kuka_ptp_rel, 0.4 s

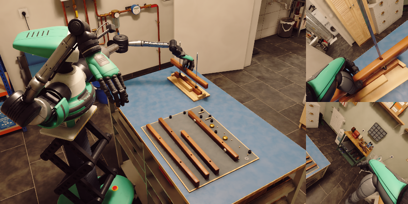R joints 151 50 -96 80 -92 113 -130, 431 -320 594, 0 0 -100, 88 -48 0, 96, tips 15 -12 123, 21 106 124, 4 106 125, -13 107 122, -28 104 102. L joints 75 84 -77 69 75 -51 33, 488 666 134, 3 -7 -100, -76 -65 3, 17, tips 15 -30 124, 21 -63 125, 4 -62 125, -13 -62 121, -28 -60 109. Torso joints 308. Base. Camera 797 -997 1096, -26 77 -58, 95 29 -5

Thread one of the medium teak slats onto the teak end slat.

L: PTP_REL {A1 3.96, A2 -0.89, A3 -9.28, A4 -1.24, A5 1.63, A6 4.55, A7 1.03}
L: GRIP(2.2)
